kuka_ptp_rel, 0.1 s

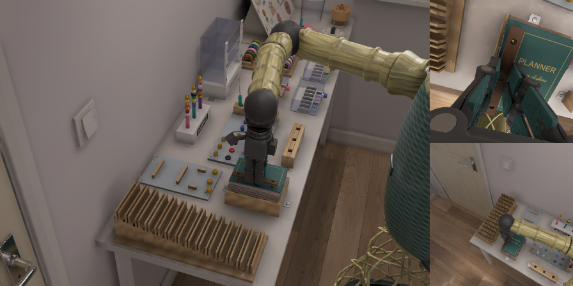R joints 86 30 98 124 -90 -97 98, 546 28 129, 0 0 -100, -9 -100 0, 15. Torso joints 564. Base. Camera 425 1062 1091, 17 -75 -64, -97 -23 1

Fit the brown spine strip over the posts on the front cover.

PTP_REL {A1 -0.13, A2 0.07, A3 -0.27, A4 0.08, A5 -0.26, A6 0.23, A7 0.01}
GRIP(0.0)
